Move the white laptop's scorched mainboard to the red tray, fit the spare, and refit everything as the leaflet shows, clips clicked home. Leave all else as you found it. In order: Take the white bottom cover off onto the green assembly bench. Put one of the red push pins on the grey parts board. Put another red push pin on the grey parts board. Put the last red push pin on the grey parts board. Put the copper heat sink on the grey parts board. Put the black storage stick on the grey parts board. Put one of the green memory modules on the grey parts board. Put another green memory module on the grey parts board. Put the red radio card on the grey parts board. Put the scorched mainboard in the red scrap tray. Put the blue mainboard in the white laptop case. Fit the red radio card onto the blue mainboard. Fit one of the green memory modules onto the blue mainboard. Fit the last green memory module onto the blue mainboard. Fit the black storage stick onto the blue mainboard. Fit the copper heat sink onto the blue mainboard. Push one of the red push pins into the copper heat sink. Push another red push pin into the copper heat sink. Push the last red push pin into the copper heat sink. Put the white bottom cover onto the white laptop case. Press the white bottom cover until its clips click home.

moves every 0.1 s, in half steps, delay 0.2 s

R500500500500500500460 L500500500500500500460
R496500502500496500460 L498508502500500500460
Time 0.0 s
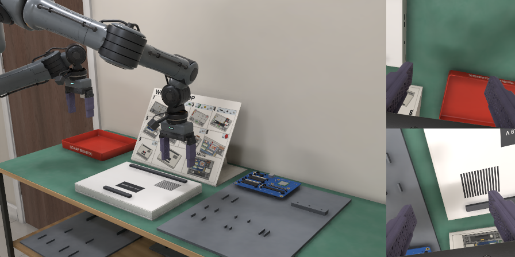C517 R490632594500600500423500564094e461534533 L401611663500600500423500564094e317586651

R489500507500492500460 L491520505500500500460
R477498512500484500500 L483542508
R464498517500474500460 L477562514500500500460
R458498520500468500460 L470578517500500500460
R456496524500466500460 L468586517
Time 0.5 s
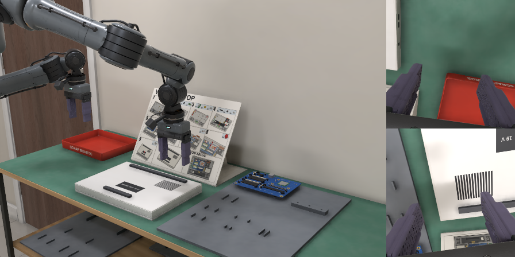C517 R487632595500600500419500559075e461534534 L399616664500600500423500564072e314587650

R453496526500464500470 L468576519500504500500
R453498526500464500500 L470552519500512500500
R453498526500464500500 L474530516500522498500
R453496526500464500500 L481514512500530498500
R454496524500464502500 L483506508502534500500
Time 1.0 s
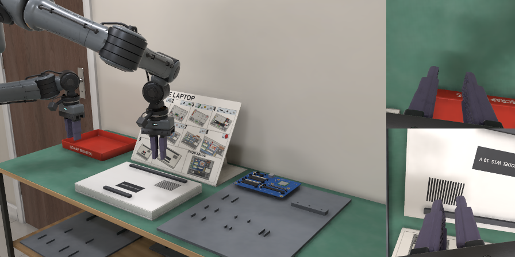C517 R474631602500600500404500526017e461535535 L390636670500600500428500569032e304589646

R453496526500464500500 L485502511502534500500
R453496526500464500500 L483502510500534500500
R452498524500464500500e504506524 L483500510500534500500
R453498526500464500500e508498527 L483500510500534500500
R453496526500464500500e509496531 L483500510500532500500
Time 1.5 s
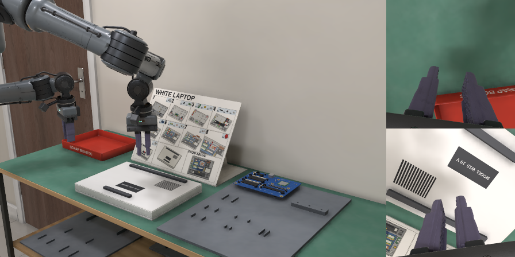C517 R461630609500600500400500492017e461538539 L385638673500600500453500588032e300590644

R453496526500464500500e509498533 L483498510500532500500
R454496524500464500500e509496535 L483498510500534500500
R454496524500464502500e506496539 L481498510500534500500
R453496526500464502500e506496541 L483498510500534502500
R453498526500464500500e508494545 L483496510500534502500
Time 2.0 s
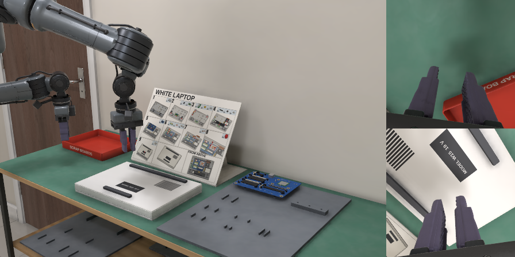C517 R448629616500600500409500458017e463538548 L381638676500600500484500599032e297591641

R453496526500464500500e506494547 L483496510500534500500
R454496524500466500500e504494547 L477494512500534500500
R456498522500468500500e504490547 L472490517500536500500
R466498517500474500500e504488541 L470486519500536500500
R479498512500482500500e503490528 L470482517500534500500
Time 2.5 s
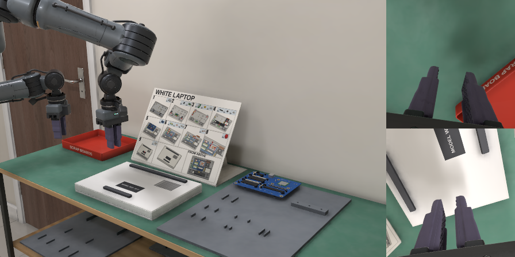C517 R435628623500600500429500430017e465536560 L375636679500600500517500598032e296590638

R487498507500490500500e500496516 L470480515500532500500
L470480517500532500500
L472480517500532500500
L474480516500530500500
L479484512500524502500
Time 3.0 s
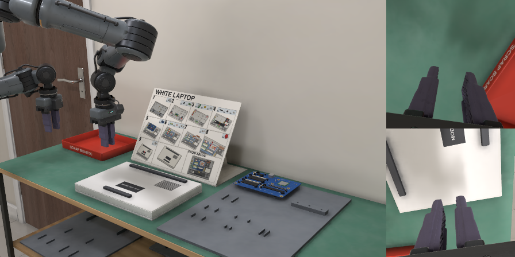C517 R430628626500600500438500422017e466534567 L368632684500600500546500589032e295590633

L485490509500516502500
L493494505500510500500
hold
hold
hold
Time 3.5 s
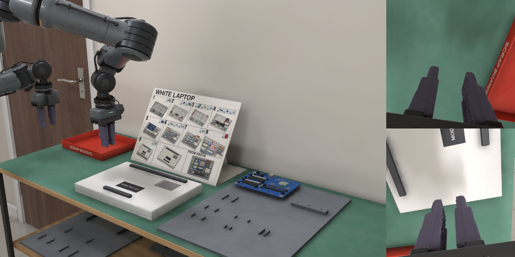C517 R430628626500600500437500422017e466534567 L363628687500600500563500578032e297589629

B501497500
B502490500
B504481500
B506471500
B507462499
B509454499
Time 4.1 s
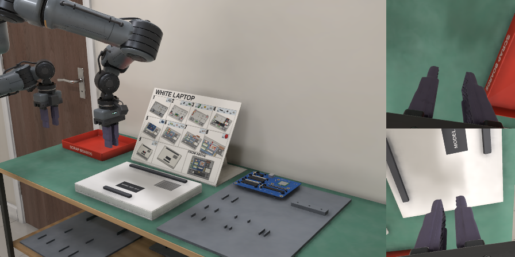C517 R435628623500600500437500422017e469534565 L368628684500600500563500578032e301589627

B510447500
B511442500
B512438499
B513435499
B513434499
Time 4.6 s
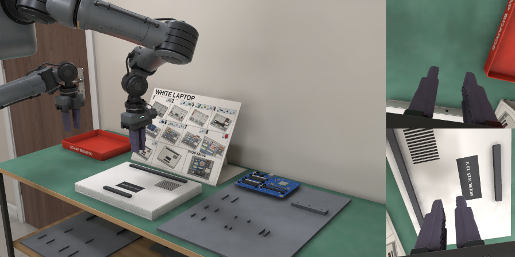C517 R460628609500600500437500422017e493534551 L393628670500600500563500578032e324589614

L500500500 B513435499
B513437500
B512441500
B511445499
B510451499
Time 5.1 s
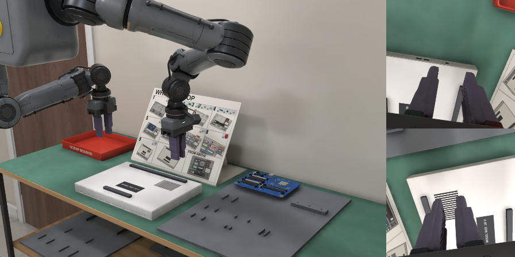C517 R493628591500600500437500422017e525534533 L425628652500600500563500578032e356589597

B508458500
B506466500
B505475500
B503485500
B501494500
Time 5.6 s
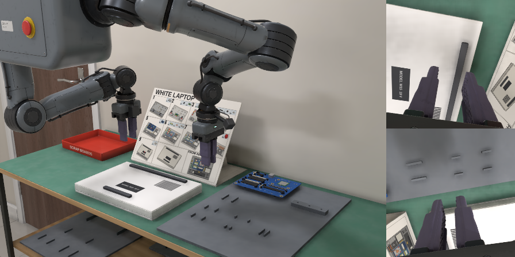C517 R514628579500600500437500422017e548534520 L447628640500600500563500578032e379589584

hold
hold
hold
hold
hold
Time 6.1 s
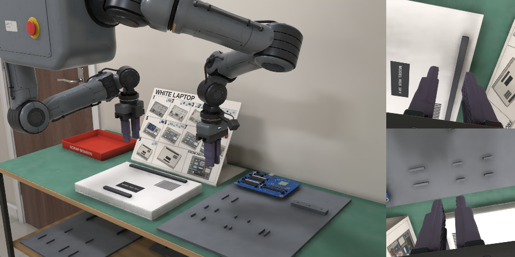C517 R516628578500600500437500422017e551534518 L449628639500600500563500578032e382589582

hold
R500504500 L500504500
R500518500e500518500 L500518500e500518500
R500534500e500536500 L500534500e500536500
R500546498e500544500 L498546500e500544500
R500550500e498544500 L500550500e498542502
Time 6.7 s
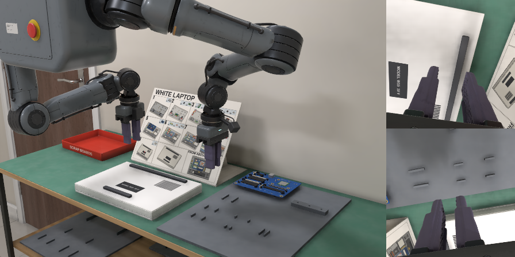C517 R516631578500600500437500422017e551536518 L449631639500600500563500578032e382591582

R500546500e498544500 L500546500e498540502
R500538500e500540500 L500538500e500540500
R502526500e502532500 L500526500e504538496
hold
hold
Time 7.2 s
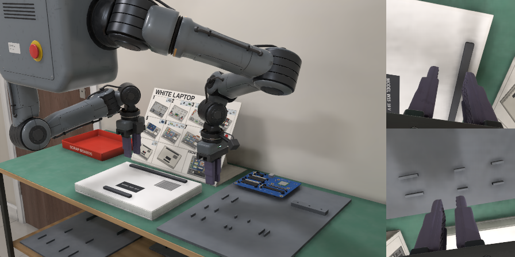C517 R516642578500600500437500422017e551548518 L449642639500600500563500578032e382602582

hold
hold
hold
L499510510
L498522522
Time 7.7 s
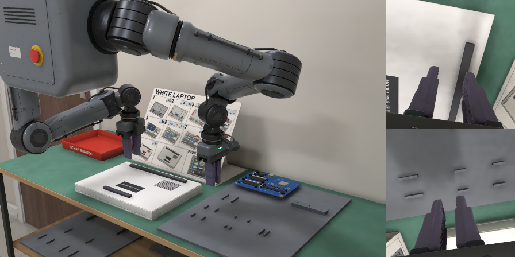C517 R516644578500600500437500422017e551550518 L449643639500600500563500578032e383605582

L495534534500498500500
L492540539
L495536532
L496530518
L497526506
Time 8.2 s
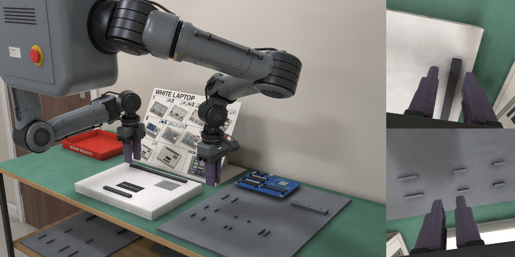C517 R516644578500600500437500422017e551550518 L448651646500600499562501578032e383605586

L500520502
L500512502
hold
hold
L500500500500500500467
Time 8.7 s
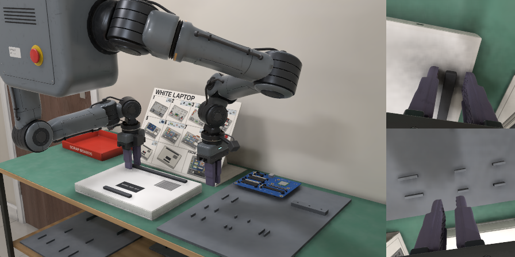C517 R516644578500600500437500422017e551550518 L447657648500600500562500578032e381606589

hold
hold
hold
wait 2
L502498500
L502496500
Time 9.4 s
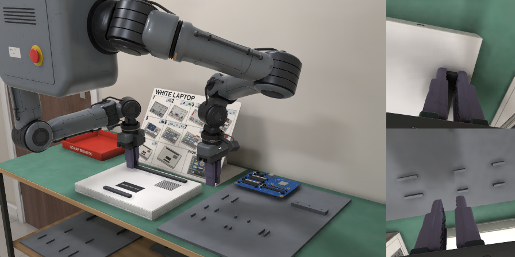C517 R516644577500600500437500422017e551550518 L447657648500600499562501578013e381606589

L502492502
R500500500 L502488502
L502484502
L500482500
L498484498
L500480498
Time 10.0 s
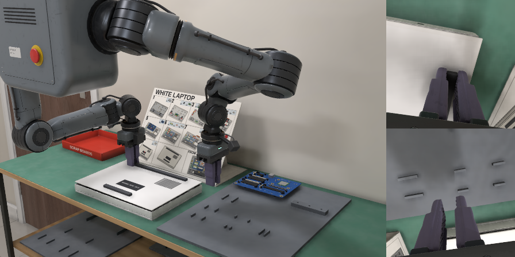C517 R516644577500600500437500422017e551550518 L447655648500600500562500578013e381606589

L502478500
L502486500
hold
hold
R487500509e500496518 L489492507
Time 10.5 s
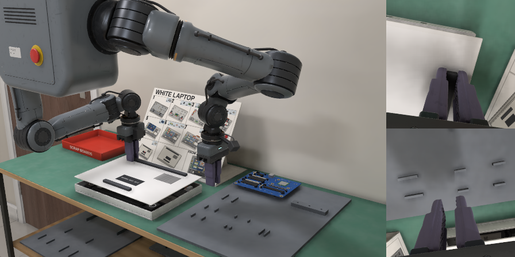C517 R516644578500600500437500422017e551550518 L447650648500600501562500578013e383606587

R472502521e498494542 L474482516
R450506537e492502564 L455478530
R431508548e484502587 L436478542
R420510555e472504602 L423484551
R416510560e464500607 L416492554498500500500
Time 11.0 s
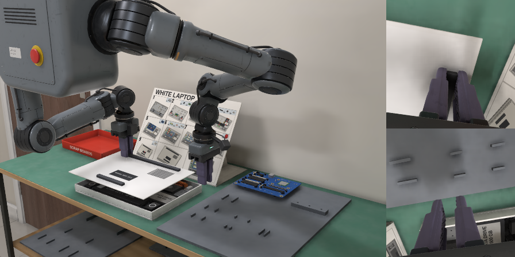C517 R508645583500600500437500422017e550550526 L440647653500600500563500578013e384605586

R414508560e454506604 L414496556
R414508560e446502601 L414498556
R416510560e441498597 L416500556
R416510562500498500500e434506586 L414500558498500500500
R414510560e429516574 L414498558
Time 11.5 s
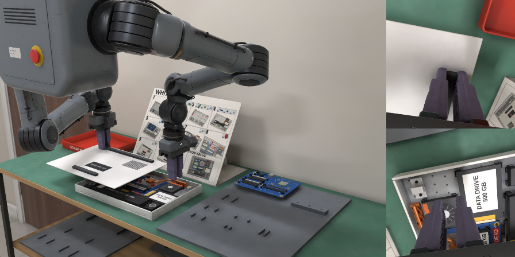C517 R485647600500600500437500422017e540550555 L417645668500600500563500577013e387605585

R414510558e423518567 L414498556
R420514555e424518557 L414498556
R429518552e427516547 L414498558498500500500
R446518539 L416498558
R466514525 L416502558
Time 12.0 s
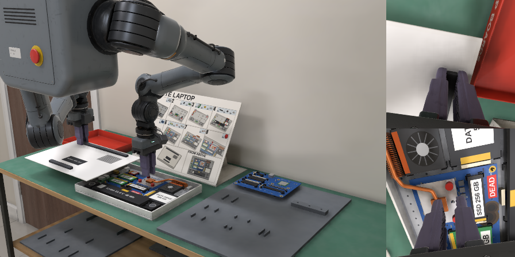C517 R462651616500600500437500422017e519554576 L393645684500600500564500577013e389605595

R485508511 L421522553
L431542548
L446552535
L464552525498502500500
L479542512
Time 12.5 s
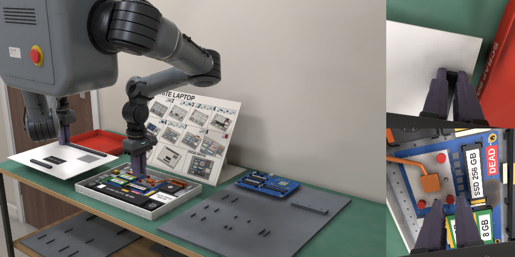C517 R456653621500600500438500422017e510556581 L374650697501600499564500577013e383604610

L491530505
L498524502
L500518502
L500510500
L500502500
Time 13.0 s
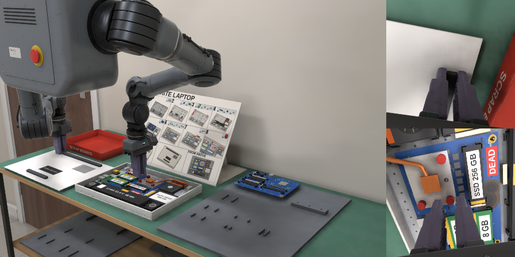C517 R456653620500600500438500422017e510556581 L368662701500600499564500577013e376604613

L500500500500500500500
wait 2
R500510500 L500500500502500500510
R500522500
R500524500
R500518502
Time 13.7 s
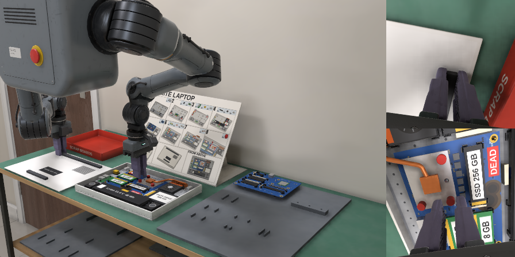C517 R456655620500600500438500422017e510556581 L368663701500600500564500577013e376604613

R500510500
R500506500
R500504500
hold
hold
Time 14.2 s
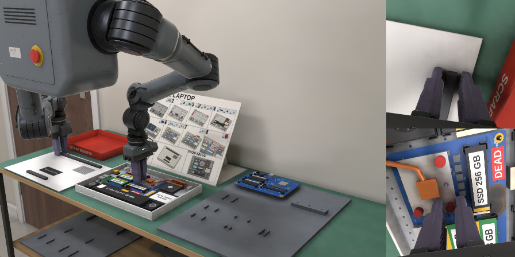C517 R456659621500600500438500422017e509559580 L368663701500600500564500577023e376604613

R500500500500500500483
hold
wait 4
L500498500
L500488500
L502476498500500500508
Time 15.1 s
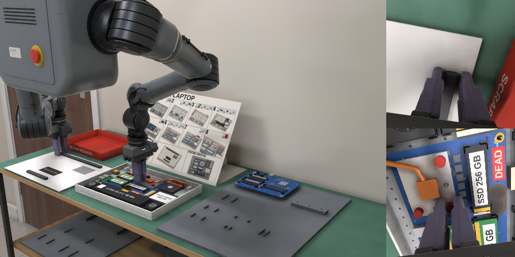C517 R456659621500600500438500422010e509559580 L368663701500600500564500577023e376604613

L511468493
L522466484
L537460471
L548458460
L559476451
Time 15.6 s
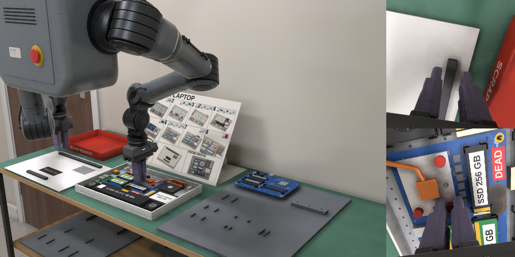C517 R456659621500600500438500422010e509559580 L371656699500600500564500577031e379604611

R500498500 L565498448
R500494500 L559518449
R500486500 L548530460
R500476500 L535530473
R502472496 L522522484
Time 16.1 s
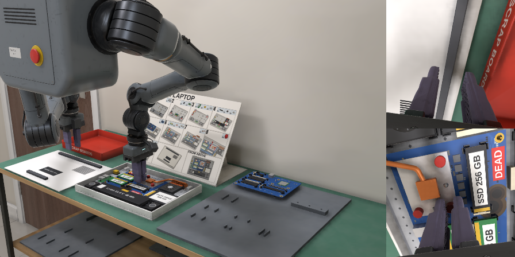C517 R456658621500600500438500422010e509559580 L386652686500600500564500577031e385606598

R516472481 L511510493
R534476461 L502504496
R550482438
R561488423e577472455
R566494418e577460453
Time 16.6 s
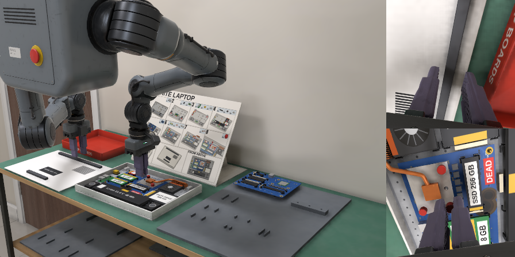C517 R460651616500600500438500422010e516556578 L391657682500600500564500577031e383606594

R570498418e574470441
R574500421e571482426
R577500427e568488414
R586500438e563492404
R595502451e557484403
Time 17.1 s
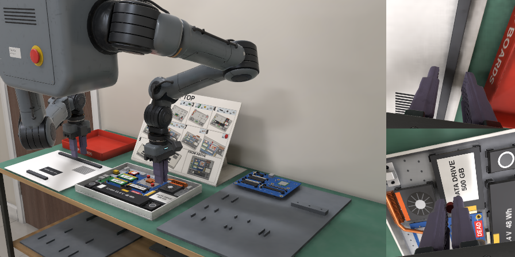C517 R478650594500600500437500422010e536549562 L391657682500600500564500577031e384606594

R602502463e549472412
R605500476e538468421
R606500486e529470430
R607500490
R609500492 L500500500
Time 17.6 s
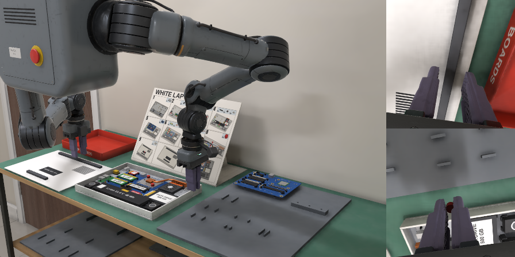C517 R504650582500600500438500422010e550543537 L391657682500600500564500577031e383606594

R609500492
R607500492
R607500492
R607500492e506480478
R607500492
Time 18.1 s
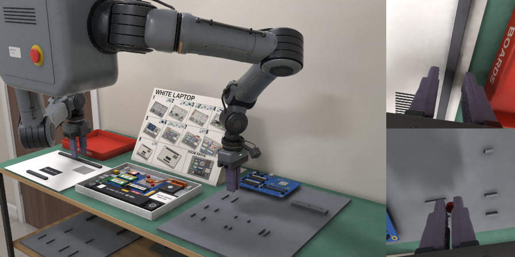C517 R534650579500600500438500422010e554537522 L391657682500600500564500577031e383606594

R609498492
R607500490
R601506492
R591514493
R569516494
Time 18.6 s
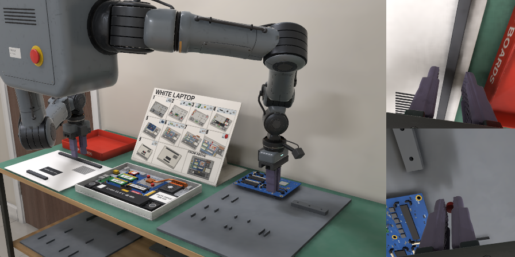C517 R561650577500600500438500422010e555534519 L391657682500600500564500577031e384606594

R545514496
R520508498
hold
hold
R500510502
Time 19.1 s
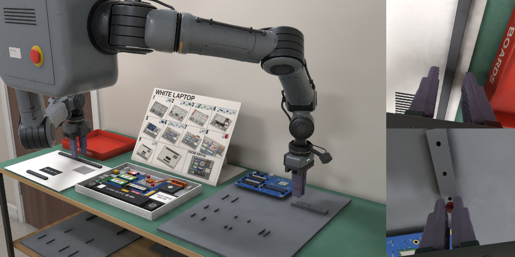C517 R580653575500600500438500422010e554537523 L391657682500600500564500577031e383606594

R500522504
R498522504
R498516502
R500514500
R500512500
